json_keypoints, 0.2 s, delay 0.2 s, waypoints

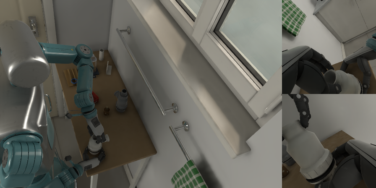R 337 -59 780, 36 88 -31, 93 -37 0, 52, tips 15 13 124, 21 79 125, 4 80 126. L 336 -54 898, 0 1 -100, -49 87 1, 32, tips 16 -23 124, 21 -69 125, 4 -70 125. Base. Camera 184 -605 1949, 34 56 -76, 93 -31 19
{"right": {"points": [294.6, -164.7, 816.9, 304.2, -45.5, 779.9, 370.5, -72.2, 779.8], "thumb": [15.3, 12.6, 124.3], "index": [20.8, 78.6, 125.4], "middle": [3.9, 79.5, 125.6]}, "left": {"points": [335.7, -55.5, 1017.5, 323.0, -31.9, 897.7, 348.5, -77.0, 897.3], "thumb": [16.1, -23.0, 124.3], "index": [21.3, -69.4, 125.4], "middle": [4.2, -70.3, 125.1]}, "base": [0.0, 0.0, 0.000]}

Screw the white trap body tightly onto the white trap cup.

{"right": {"points": [294.9, -164.8, 816.2, 311.4, -48.2, 779.7, 363.9, -69.3, 779.9], "thumb": [18.6, 52.6, 112.5], "index": [20.2, 51.8, 119.1], "middle": [4.2, 64.9, 122.2]}, "left": {"points": [335.6, -53.7, 1017.5, 339.1, -34.8, 897.6, 331.9, -71.0, 897.4], "thumb": [16.3, -40.6, 120.2], "index": [20.2, -58.6, 122.9], "middle": [4.1, -64.3, 123.1]}, "base": [-0.3, 0.2, 0.000]}
